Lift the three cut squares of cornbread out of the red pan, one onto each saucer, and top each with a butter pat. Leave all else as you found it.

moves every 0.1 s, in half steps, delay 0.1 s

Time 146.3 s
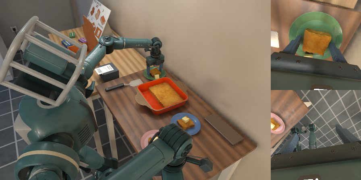C541 R520650318500600500503500400110e461597272 L530701527500600500591500542082e457638511

L500500500500500500468
hold
hold
hold
hold
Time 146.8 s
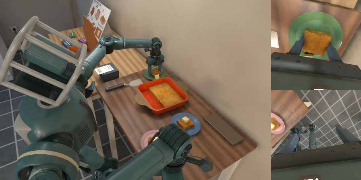C541 R520650318500600500503500400110e461597272 L530701527500600500591500542055e457638511

L500500500500500500497
hold
hold
L500498500
L499494502
L499490506
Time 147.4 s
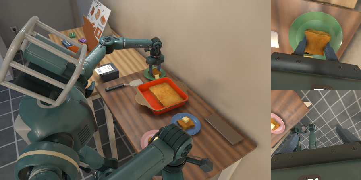C541 R520650318500600500503500400110e461597272 L530701527500600500591500542049e457638511

L499490511
L500494515
L500498515
L500500515
L499500511
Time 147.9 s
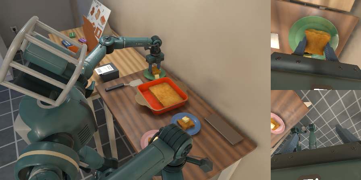C541 R520650318500600500503500400110e461597272 L530700531500600500591500542049e458638511

hold
hold
hold
L500482496e498488499
L501464489
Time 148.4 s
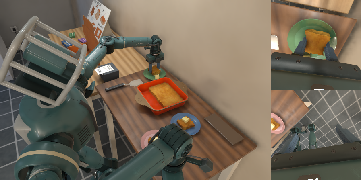C541 R520650318500600500503500400110e461598272 L530699532500600500591500542049e458637511

L503458475
L503464461
L507474448
L510484441
L510498445
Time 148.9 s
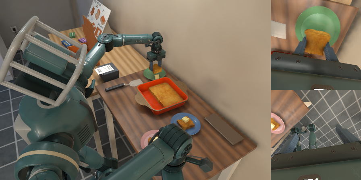C541 R520650318500600500503500400110e461598272 L531690521500600500591500542048e456634511

L510506459
L506512478
L501516494
L495514506
L493510510
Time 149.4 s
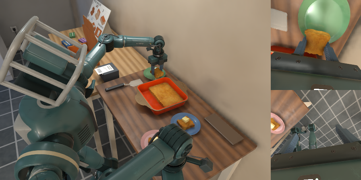C541 R520650318500600500503500400110e461598272 L532693515500600500591500542048e457635511

L491508514
L491508514
L491506515
L492504518
L491502529
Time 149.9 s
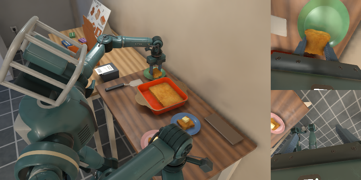C541 R520650318500600500503500400110e461598272 L530695519500600500591500542048e455636512

L492502540
L496506547
L503512546
L505518536
L504522524
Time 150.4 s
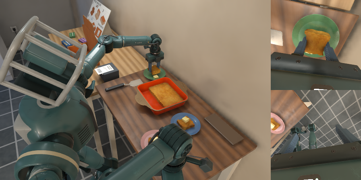C541 R520650318500600500503500400110e461598272 L529698530500600499591501542048e457637511

L504514511
L503504504
Le501492498
hold
hold
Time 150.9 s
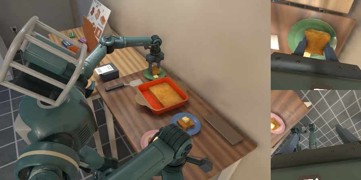C541 R520650318500600500503500400110e461598272 L530699532500600500591500542048e458637510

hold
L500498500502516501500
L503496499502530501500
L503496499503538499500
L503498499503538499500
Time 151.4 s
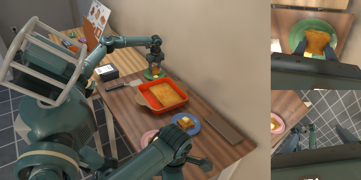C541 R520650318500600500503500400110e461598272 L530699531500600501597500525048e458637510

L502500501504538502500
L504500500504538502500
L504500500503538499500
L503500499503538499500
L502504501503536499500
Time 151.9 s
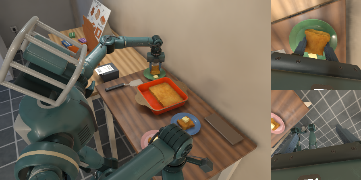C541 R520650318500600500503500400110e461598272 L531699532501600504599500490048e458637511

L504506500503538499500
L504506500503538499500
L503504499503534499500
L502504501502522501500
L500504500
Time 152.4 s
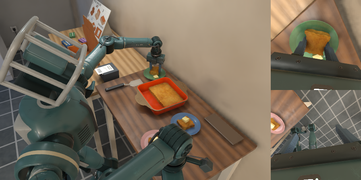C541 R520650318500600500503500400110e461598272 L532700532502600506592500461048e458638511

L501504498
L500502500500498500528
hold
hold
hold
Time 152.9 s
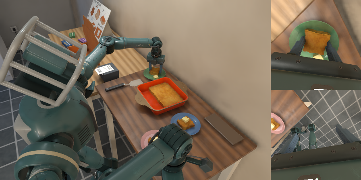C541 R520650318500600500503500400110e461598272 L532701531502600505592500461070e458638511

hold
hold
L500496500
L497482496
L495468491498500499500
L492462479493502497500
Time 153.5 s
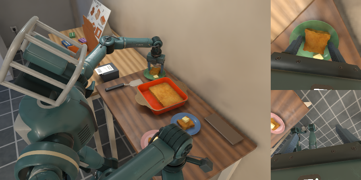C541 R520650318500600500503500400110e461598272 L532698531502600506592500461076e457637511

L489466466487502494469
L486476458483500494500e469494510
L488490455483500494500
L501502456483500494500
L512508464483498494500
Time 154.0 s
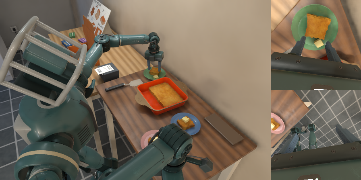C541 R520650318500600500503500400110e461598272 L529692521507600493591491461050e450637513

L513506477488500497500
hold
hold
hold
hold
hold
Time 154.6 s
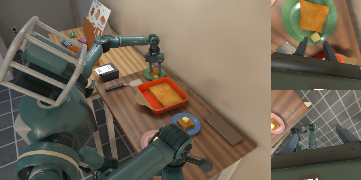C541 R520650318500600500503500400110e461598272 L531693517509599487591486462045e451637513

L499502502
hold
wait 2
L501514498504500500500
L502528496508500502500
L503532495
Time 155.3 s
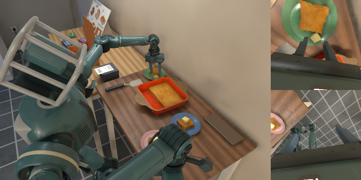C541 R520650318500600500503500400110e461598272 L531695517509599489591487461045e451638513

L504526497
L503520499
L503518499
hold
hold
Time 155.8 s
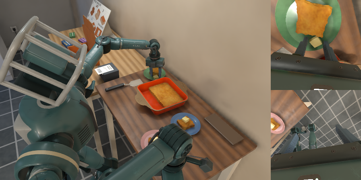C541 R520650318500600500503500400110e461598272 L532701517509599490591488461045e452639513

hold
L500500500501500498491
hold
hold
L500500500500500500497
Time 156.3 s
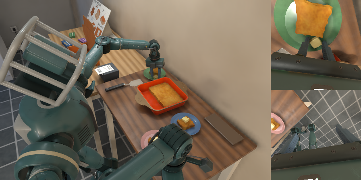C541 R520650318500600500503500400110e461598272 L532701517509599490591488461037e452639513

hold
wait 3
L500488500
L500476500500500500503
L502464505503500504500
L502458514506500507500
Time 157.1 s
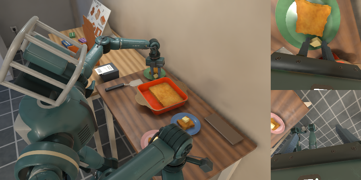C541 R520650318500600500503500400110e461598272 L531698517509599491591488461037e452638513

L499460530509500509500
L497470545511500510500
L499488559509500509500
L501502560507500508500
L499508539
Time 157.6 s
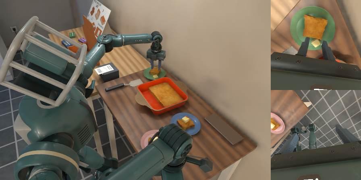C541 R520650318500600500503500400110e461598272 L532691528502600498592498461037e458636510

L500502515
L501500503502500501500
hold
hold
L496504470495496496506
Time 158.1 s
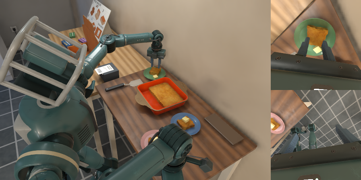C541 R520650318500600500503500400110e461598272 L532691531500600500592500461037e459636510

L494506442493494492500e462500515
L493510435492492489500e459500516
L496516443491492491500e468506512
L499524464
L500528485
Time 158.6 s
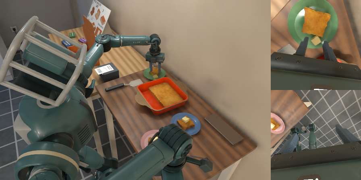C541 R520650318500600500503500400110e461598272 L530694518507600494594492466043e452637513

L502528496
L500526500
L502520501
L501514498
L501508498
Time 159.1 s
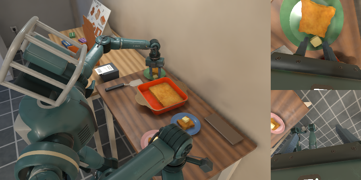C541 R520650318500600500503500400110e461598272 L531701517506600494594492466043e453638513

L500504500
hold
hold
L500500500501500498492
hold
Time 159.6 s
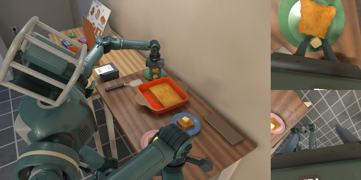C541 R520650318500600500503500400110e461598272 L531702517507600494594492466043e452638513

L500498500500500500500
hold
L500500500500500500497
hold
hold
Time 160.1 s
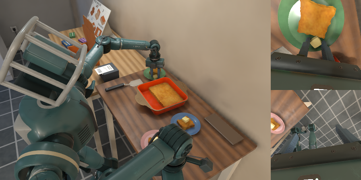C541 R520650318500600500503500400110e461598272 L531701517507600494594491466033e452638513

hold
L500492500
L498482499
L499470497
L502462501
L504460511501500503500
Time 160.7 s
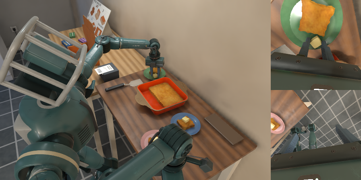C541 R520650318500600500503500400110e461598272 L531697517507600494594491466033e452637513

L505466522504500506500
L505478537506500507500
L500488553506500507500
L499500555506500507500
L500506547506500505500
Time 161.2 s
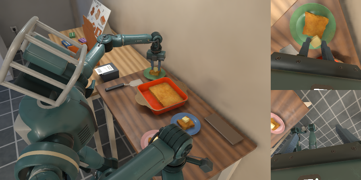C541 R520650318500600500503500400110e461598272 L531691526502600497594497466033e457635511

L502506525
L501502512
hold
hold
L501500498
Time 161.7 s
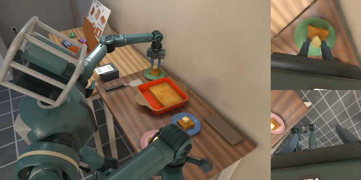C541 R520650318500600500503500400110e461598272 L531692531500600500594500466033e459635510

hold
hold
L501500498
hold
hold
hold
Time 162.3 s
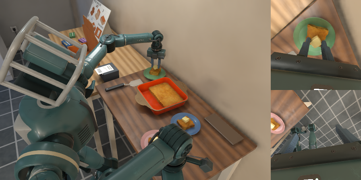C541 R520650318500600500503500400110e461598272 L532692531500600500594500466033e459635510

L499508502
L499516502
L499516502
L500512500
L500506500
L500502500500500500514
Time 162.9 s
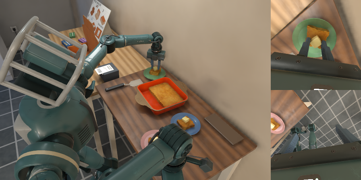C541 R520650318500600500503500400110e461598272 L532695531500600500594500466033e459636510

hold
hold
hold
hold
hold
L500504500
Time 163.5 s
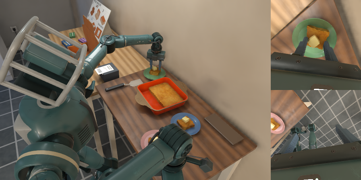C541 R520650318500600500503500400110e461598272 L532695531500600500594500466047e459636510

L500508500
hold
hold
L500500500500500500488
hold
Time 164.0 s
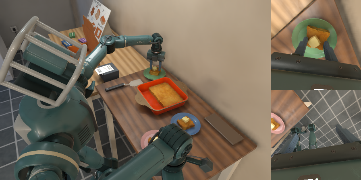C541 R520650318500600500503500400110e461598272 L532696531500600500594500466043e459637510

hold
L500500500500500500497
L500500500500500500490
hold
L500500500500500500508
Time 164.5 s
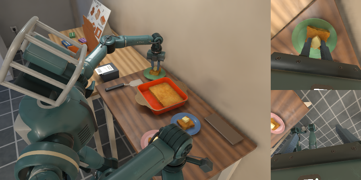C541 R520650318500600500503500400110e461598272 L532696531500600500594500466026e459637510

hold
hold
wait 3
L500500500500500500511
hold
hold
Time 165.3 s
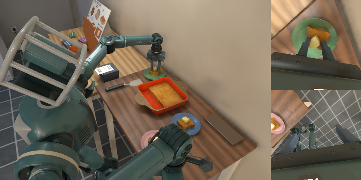C541 R520650318500600500503500400110e461598272 L532696531500600500594500466040e459637510

hold
L500500500499500493500
L500498500492500479500
L499496502488500468500
L499494502487500465500
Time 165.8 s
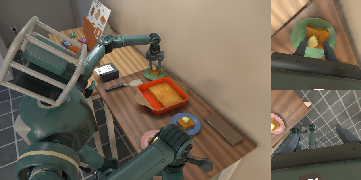C541 R520650318500600500503500400110e461598272 L531695531513599495593486466046e452639513

L500494500487500465500
L497496501487500465500
L497496501487500465500
L497496501486500465500
L497494501486500465500
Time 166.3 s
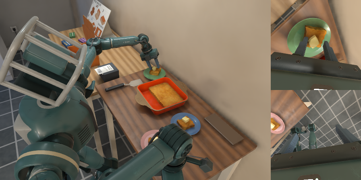C541 R520650318500600500503500400110e461598272 L531694531544589484583454470046e435644517

L495494502487500465500
L495494502488500464500
L496494503488500464500
L496496503487500465500
L496496500487500465500
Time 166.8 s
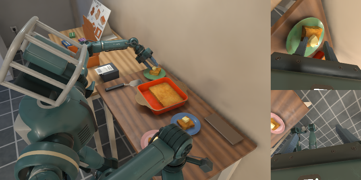C541 R520650318500600500503500400110e461598272 L530692531569568475564426477046e422648517

L495496502490500473500
L497498501495500487500
hold
hold
L500500500
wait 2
L499500502
hold
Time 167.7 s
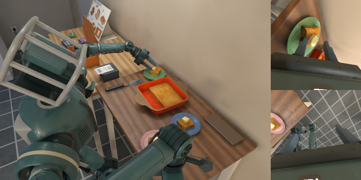C541 R520650318500600500503500400110e461598272 L529692532577557472554418480046e419650517

hold
hold
L499502502
L497504501
L495506502
L495506502e495508497
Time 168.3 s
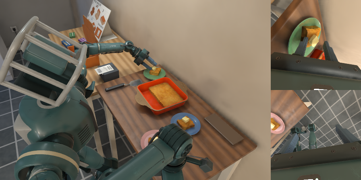C541 R520650318500600500503500400110e461598272 L529693532577557472554418480046e419650517

L492506503
L492504503
hold
L497500501
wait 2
L484482506
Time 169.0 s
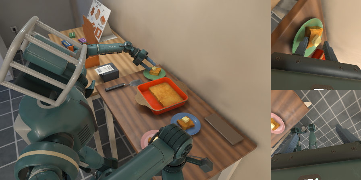C541 R520650318500600500503500400110e461598272 L527693533577557472554418481046e417651516

L469466510501500503500
L463464509504500515500
L464470505509502528534
L469470501513502535500
L471468495513500535500
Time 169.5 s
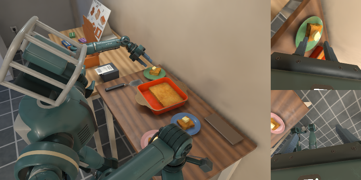C541 R520650318500600500503500400110e461598272 L519686535568568475564427477055e414650516

L474466490513500535500
L475468488512500536500
L479468484512500536500
L481468480512500536500
L480468477513500535500
